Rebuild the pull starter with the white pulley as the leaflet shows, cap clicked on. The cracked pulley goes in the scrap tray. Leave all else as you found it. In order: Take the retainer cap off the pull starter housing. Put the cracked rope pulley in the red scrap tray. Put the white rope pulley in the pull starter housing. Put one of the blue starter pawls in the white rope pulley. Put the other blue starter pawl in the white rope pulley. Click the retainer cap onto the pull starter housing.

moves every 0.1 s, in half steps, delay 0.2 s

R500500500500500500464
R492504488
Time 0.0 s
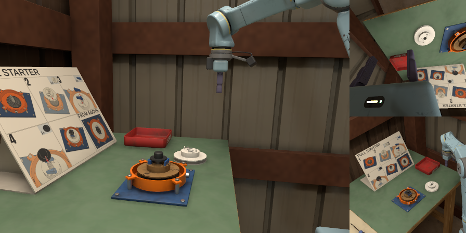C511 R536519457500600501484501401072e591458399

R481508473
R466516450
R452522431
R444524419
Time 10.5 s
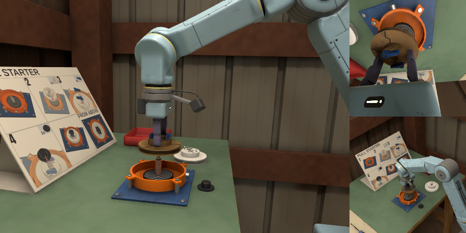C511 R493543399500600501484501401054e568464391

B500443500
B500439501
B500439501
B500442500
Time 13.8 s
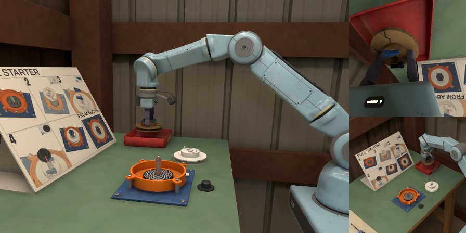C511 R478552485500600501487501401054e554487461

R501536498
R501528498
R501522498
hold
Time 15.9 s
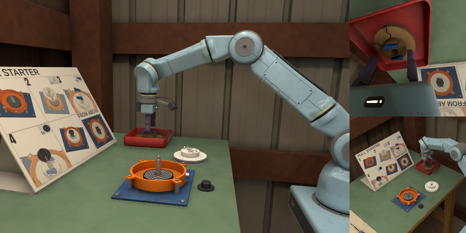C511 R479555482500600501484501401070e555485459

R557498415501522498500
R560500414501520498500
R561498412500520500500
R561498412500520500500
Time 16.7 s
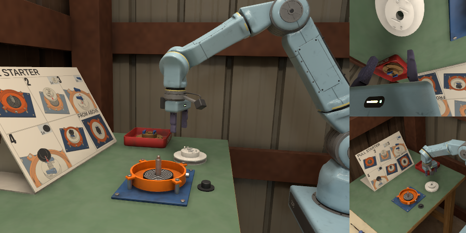C511 R505549445499600501452500413070e578463437

R514534482
R504518495500502500500
R501508498
hold
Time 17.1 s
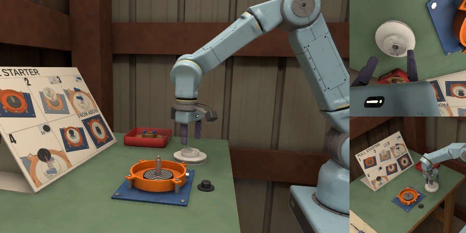C511 R510555438499600501445500417070e579462435

hold
hold
R499520502
R501538503
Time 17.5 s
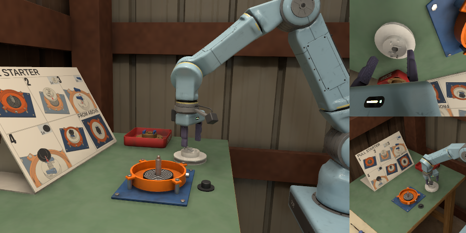C511 R510556437499600501445501417070e578462435

R502538505
R504526506
R503514503
hold
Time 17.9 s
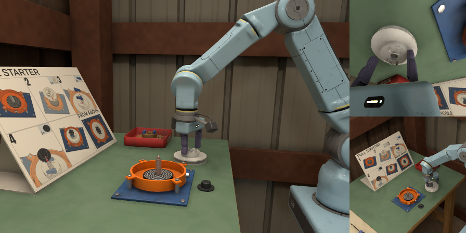C511 R510564438500600501445501417070e575464436

hold
R500500500500500500460
R500500500500500500460
R500500500500500500460
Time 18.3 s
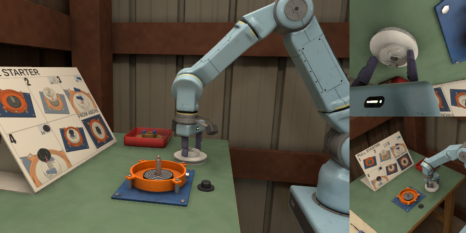C511 R510564438500600501445501417069e575464436

R500500500500500500460
R500500500500500500490
R500500500500500500490
R500500500500500500490
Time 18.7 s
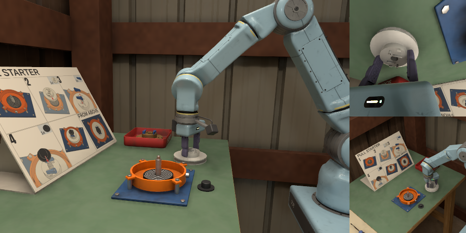C511 R510564438500600501445501417055e575464436

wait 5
R498474499500490500500
R498446499500480500500
R500424500500474500500
R498418495501468498500
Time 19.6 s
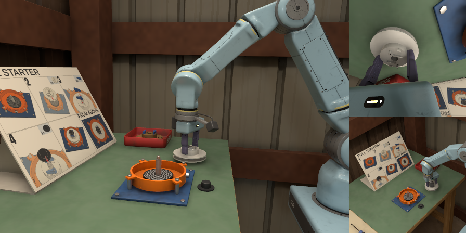C511 R510558438499600501451501413055e578463436

R494428478501466498500
R486448460500466500500
R479470440500464500500
R474488425500464500500
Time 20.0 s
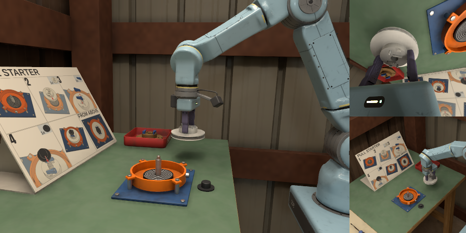C511 R509545435500600501470501405055e583460435

R471498415500466500500
R471500411498466499500e465518484
R471500411498466499500
R471502415500466500500
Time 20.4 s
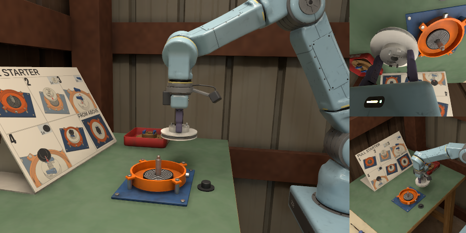C511 R503542416500600501500501400055e577463431

R474502419500466500500
R476502430499468502500
R481504445499476502500
R486508454500484500500
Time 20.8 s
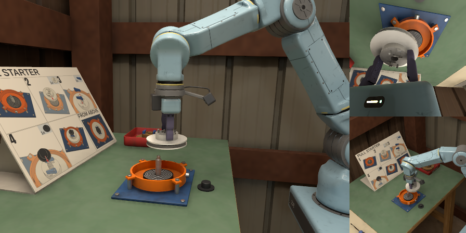C511 R497542399500600501525501403055e570467426

R491512473500492500500
R497512492
R502506501
hold
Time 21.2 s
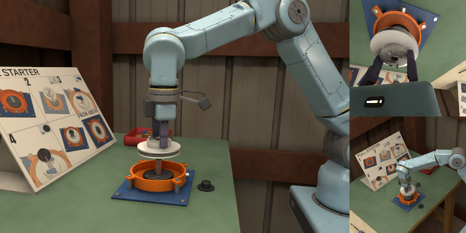C511 R495544393500600501533501406055e566470423

hold
hold
R499508502
R499518504
R499520504
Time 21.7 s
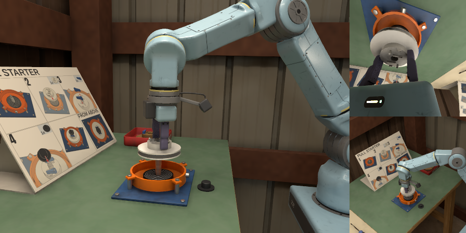C511 R495545393499600501533501405055e566470423

R499520502
R500534500
R500550500
R500548500
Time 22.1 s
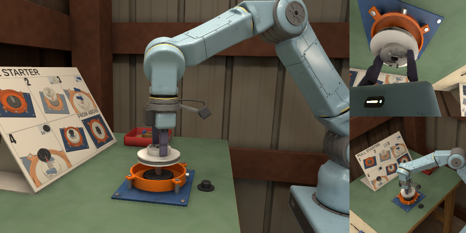C511 R495551393499600501533501405055e564471423

R502532501
R502516501
hold
hold
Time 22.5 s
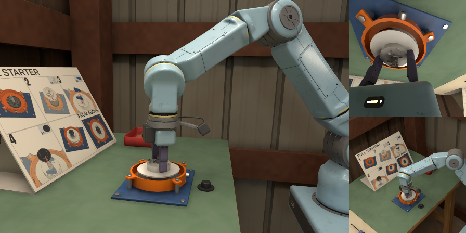C511 R495558393499600501533501406055e562473423

R500504500501500498515
hold
R499502502500500500500
hold
hold
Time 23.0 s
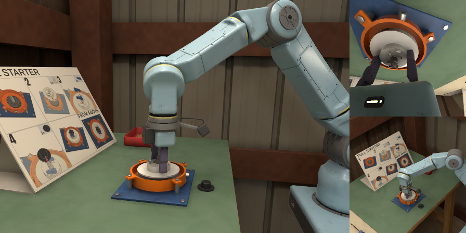C511 R495559393500600501533501406066e562474423

hold
R501468498
R499442502500502500472
R493448534500506500500
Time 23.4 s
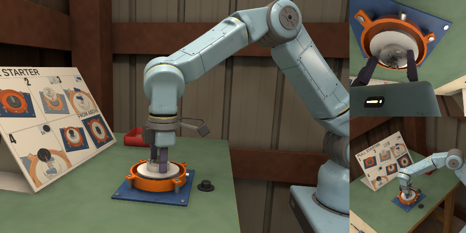C511 R495558393500600501533501406070e563473423

R483476569500512500500
R477492594500514500500
R478498599500514500500
R476502603500514500500
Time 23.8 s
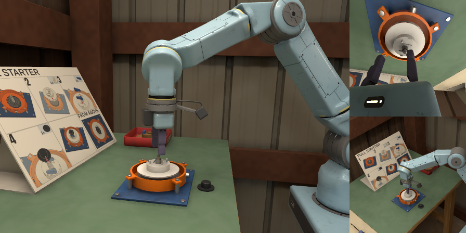C511 R493549401500600501528501404046e565471426

R476500604500514500500
R476500604500516500500
R476500603500516500500
R476500603500514500500
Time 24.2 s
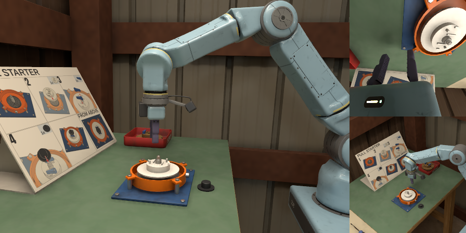C511 R488549423500600501518501402042e564472435

R476502604500514500500
R476502604500514500500
R476500604500516500500
R476500604502516501500
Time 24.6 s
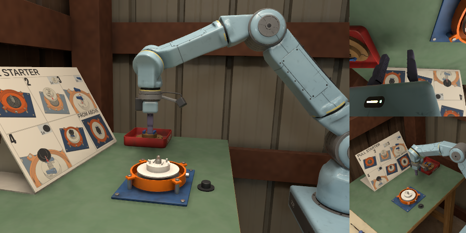C511 R483549445500600501506501400042e561475444

R476500604502514501500
R477502601500516500500
R479506597499518502500
R482520579499514502500
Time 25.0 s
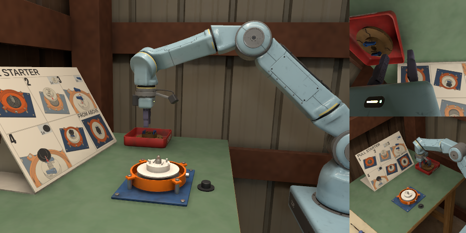C511 R478549468500600501495501400042e556482453

R487532555500510500500e481538536
R493528527
R498518510
hold
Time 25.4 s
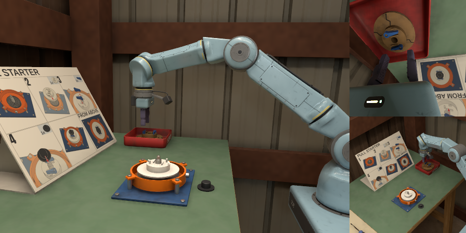C511 R474554486500600500484501401042e550492462

hold
hold
hold
hold
R501512503500498500500
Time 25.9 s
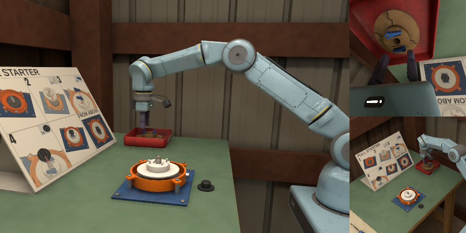C511 R474555486500600501484501401042e550492462

R500522504
R502524505500498500500
R502518505
R501510503
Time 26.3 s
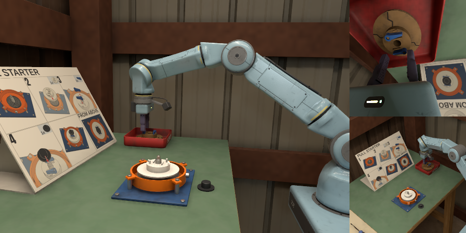C511 R474558487500600501485501401042e550493463

hold
hold
R500500500500500500460
R500500500500500500460
R500500500500500500460
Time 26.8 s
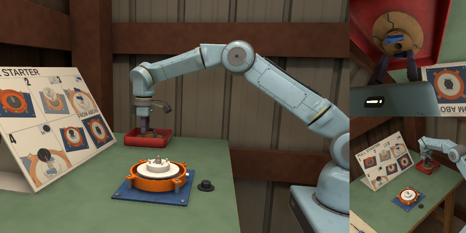C511 R474560487500600501486501401042e550493464

R500500500500500500464
hold
hold
hold
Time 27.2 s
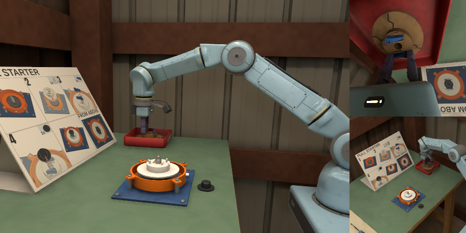C511 R474560488500600501486501401029e550493464

hold
R500490500
R500476500
R500456494
R502442479
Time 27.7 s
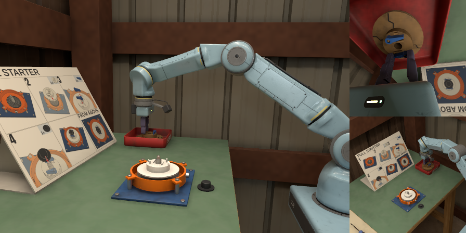C511 R474559488500600501486501401029e550493464

R508452447
R513470415
R514486394
R516494395
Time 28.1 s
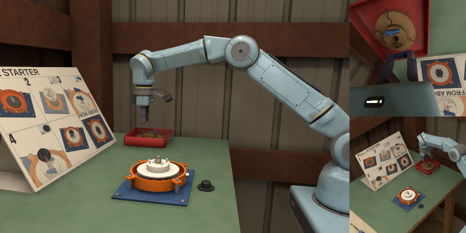C511 R475549482500600501485501401029e552489460

R517500393
R517500393
R516500390
R515500392501502498500
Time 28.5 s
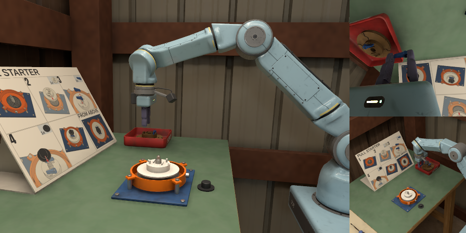C511 R478547459499600501485501401029e557480449

R515500396
R516500395
R516498390
R516500390
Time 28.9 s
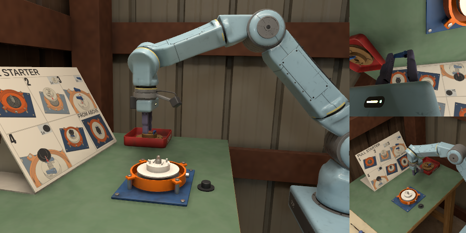C511 R482547433500600501484501401029e560475435

R516500395
R515500396
R514504411
R511510429
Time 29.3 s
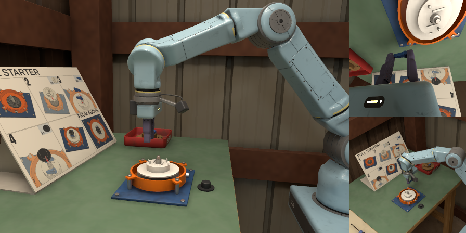C511 R485547410500600501485501401029e561474425

R507512460
R501514486e495504502
hold
hold
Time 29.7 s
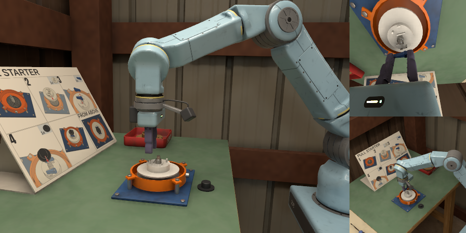C511 R487549397500600501485501401029e560475421

hold
hold
R500510500500498500500
R500518500500494500500
R500518500
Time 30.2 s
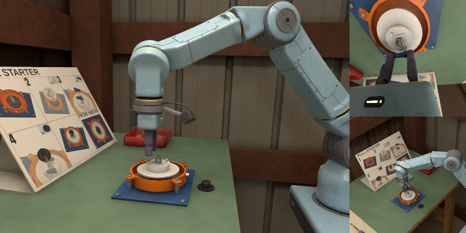C511 R487550397500600501485501401029e560475421

R500514500
R500514500
R500516500
hold
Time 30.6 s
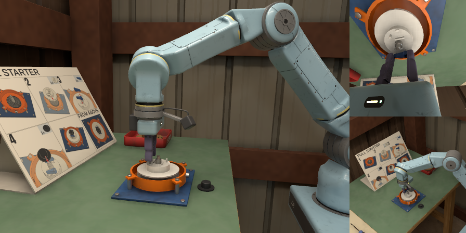C511 R487554397500600501487501401029e559476421

hold
hold
R500502500500500500513
hold
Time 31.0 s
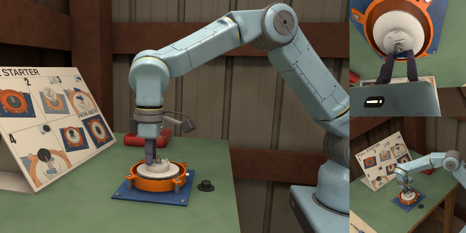C511 R487555397500600501487501401029e559476421

hold
hold
hold
hold
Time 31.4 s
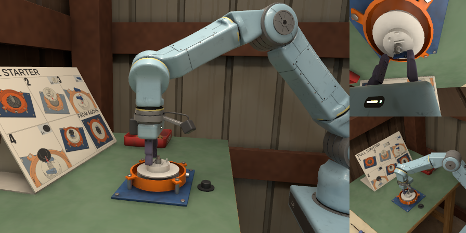C511 R487555397500600501487501401042e559476421

hold
R499488497
R499476502
R497470533
